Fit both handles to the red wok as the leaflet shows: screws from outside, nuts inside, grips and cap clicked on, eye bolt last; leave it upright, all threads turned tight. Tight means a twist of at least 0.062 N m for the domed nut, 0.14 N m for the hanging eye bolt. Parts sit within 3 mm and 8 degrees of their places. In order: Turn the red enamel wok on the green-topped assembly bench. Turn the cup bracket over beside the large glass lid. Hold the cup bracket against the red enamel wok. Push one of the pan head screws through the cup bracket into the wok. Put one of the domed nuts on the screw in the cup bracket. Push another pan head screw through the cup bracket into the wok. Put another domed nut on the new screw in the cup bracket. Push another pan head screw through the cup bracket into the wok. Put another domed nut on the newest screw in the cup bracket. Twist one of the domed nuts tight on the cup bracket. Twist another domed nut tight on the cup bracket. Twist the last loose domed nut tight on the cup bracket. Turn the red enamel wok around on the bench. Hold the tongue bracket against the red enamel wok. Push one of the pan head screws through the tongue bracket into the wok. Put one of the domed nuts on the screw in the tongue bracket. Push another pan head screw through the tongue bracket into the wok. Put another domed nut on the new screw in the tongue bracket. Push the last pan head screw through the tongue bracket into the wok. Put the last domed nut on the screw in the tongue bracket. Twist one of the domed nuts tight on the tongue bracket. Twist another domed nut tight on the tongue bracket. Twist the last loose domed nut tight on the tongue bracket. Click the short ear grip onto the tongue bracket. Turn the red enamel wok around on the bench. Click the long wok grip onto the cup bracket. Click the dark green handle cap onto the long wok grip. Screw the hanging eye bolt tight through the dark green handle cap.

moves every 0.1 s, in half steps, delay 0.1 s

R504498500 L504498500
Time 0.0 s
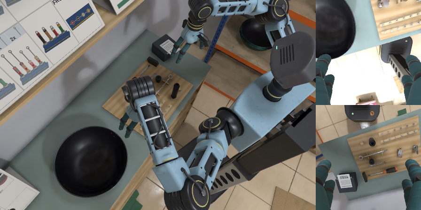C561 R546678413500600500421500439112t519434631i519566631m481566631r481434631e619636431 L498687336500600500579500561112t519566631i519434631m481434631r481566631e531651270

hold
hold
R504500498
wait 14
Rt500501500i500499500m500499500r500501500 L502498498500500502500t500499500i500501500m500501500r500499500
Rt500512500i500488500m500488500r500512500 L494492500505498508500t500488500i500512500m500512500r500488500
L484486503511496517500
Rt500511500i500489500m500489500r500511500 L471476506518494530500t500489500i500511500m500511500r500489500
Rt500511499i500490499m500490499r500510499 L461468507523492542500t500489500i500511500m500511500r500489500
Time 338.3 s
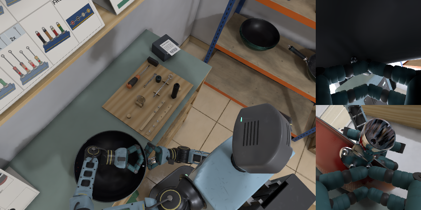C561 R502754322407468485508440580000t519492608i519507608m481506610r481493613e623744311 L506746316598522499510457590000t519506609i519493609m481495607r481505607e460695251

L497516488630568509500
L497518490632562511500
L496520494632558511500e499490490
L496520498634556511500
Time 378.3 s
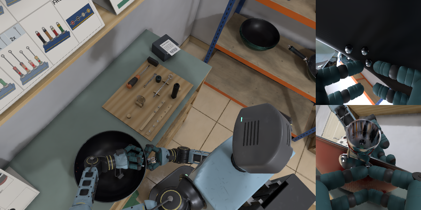C561 R502754320407468484496464593000t519492609i519507609m481505608r481495607e624744313 L505747322594519529466563569011t519514609i519486609m481486609r481514609e461691245

hold
hold
R502500498486496497500
R502500496476492496500
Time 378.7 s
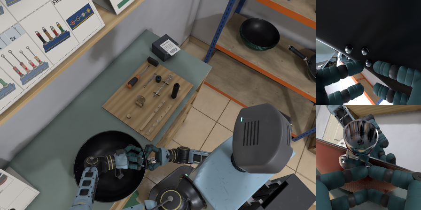C561 R502754320407469483494467594000t519492609i519507609m481505608r481495607e624744314 L505747322594519529466563569011t519514609i519486609m481486609r481514609e461691245

R502500496478490496500
R502500496486494497500
hold
Rt500511491i500483485m500486488r500514488
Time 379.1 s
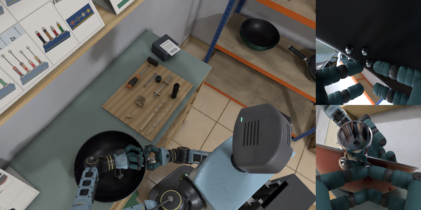C561 R502755320407469483490476597000t519492609i519507609m481505608r481495607e624745315 L505747322594519529466563569011t519514609i519486609m481486609r481514609e461691245

Rt500513488i500481481m500484484r500516484
Rt500515486i500479478m500482481r500518482
R504500498496498500500t500512489i500482482m500485486r500515486
R504500498490496499500t500510492i500485487m500488490r500512490
R504500498486494499500i500486488m500489491r500511491
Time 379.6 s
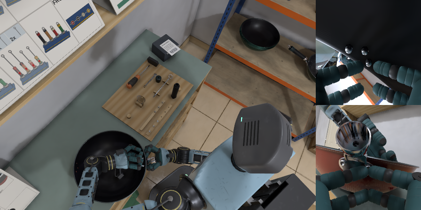C561 R502755319406469483489479597000t519492609i519507609m481505607r481495607e624745315 L505747322594519529466563569011t519514609i519486609m481486609r481514609e461691245

Rt500511491i500485486m500488489r500512489
Rt500512489i500482483m500485486r500515486
Rt500514487i500480479m500483482r500517483
Rt500515485i500478476m500481480r500519480
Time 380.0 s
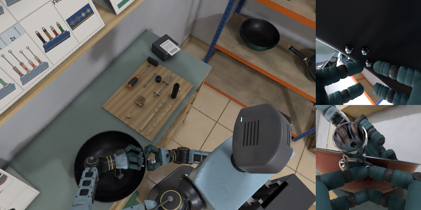C561 R502755319407469482487484598000t519492609i519507609m481505608r481495607e624745315 L505747322594519529466563569011t519514609i519486609m481486609r481514609e461691245

Rt500517483i500477473m500480477r500520477
Rt500517482i500476471m500479475r500521476
R502500498494498500500i500476470r500521475
R502500498490496497500t500518481i500476469m500479474
R502500498490496497500
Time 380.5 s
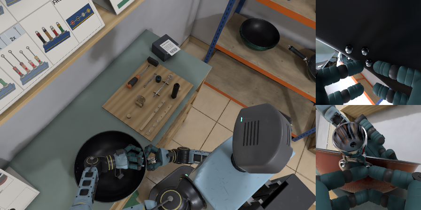C561 R502755319407469483487485598000t519492609i519507609m481504607r481496607e624745315 L505747322594519529466563569011t519514609i519486609m481486609r481514609e461691245

hold
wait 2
Rt500514487i500479478m500482482r500517482
Rt500505496i500492494m500493495r500507495
Rt500499500i500501500m500501500r500499500
